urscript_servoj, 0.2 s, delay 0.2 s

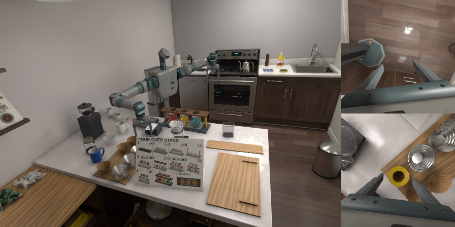R joints 93 82 -90 87 -90 93 31, 506 -658 100, 0 0 -100, -42 -91 0, 104. L joints 120 76 -92 128 113 -106 7, 401 400 248, 0 0 -100, 75 66 0, 104. Torso joints 729. Base. Camera 1628 -1341 923, -67 59 -45, 69 72 -10
servoj([1.6279, 1.4260, -1.5669, 1.5260, -1.5655, 1.6239, 0.5366]) # right
rq_move(47) # right
servoj([2.0902, 1.3225, -1.6074, 2.2293, 1.9670, -1.8508, 0.1172]) # left
rq_move(47) # left
set_torso([0.729])
set_base([0.000, 0.000, 0.0000])

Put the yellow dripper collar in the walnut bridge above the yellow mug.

servoj([1.6259, 1.4249, -1.5670, 1.5153, -1.5650, 1.6228, 0.5184]) # right
